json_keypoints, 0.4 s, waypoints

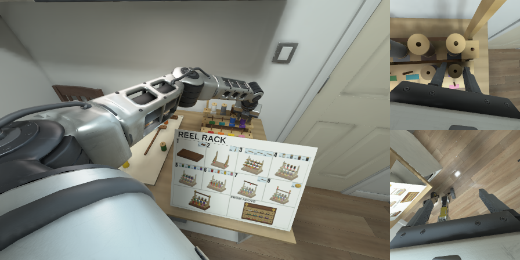R 386 -314 264, 0 0 -100, 0 -100 0, 110. L 682 204 130, 41 11 -91, 25 -97 0, 40. Base. Head 40 43. Camera 104 53 552, 56 47 -68, 64 -77 0
{"right": {"points": [386.3, -314.3, 383.7, 386.4, -249.3, 263.7, 386.2, -379.3, 263.7]}, "left": {"points": [633.2, 190.9, 238.2, 689.7, 175.0, 129.4, 674.8, 232.9, 129.6]}, "base": [0.0, 0.0, 0.000], "head": [0.698, 0.751]}

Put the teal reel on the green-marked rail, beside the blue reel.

{"right": {"points": [386.3, -314.4, 383.9, 386.4, -249.4, 263.9, 386.2, -379.4, 263.9]}, "left": {"points": [632.9, 191.3, 256.1, 689.4, 175.4, 147.2, 674.4, 233.2, 147.4]}}
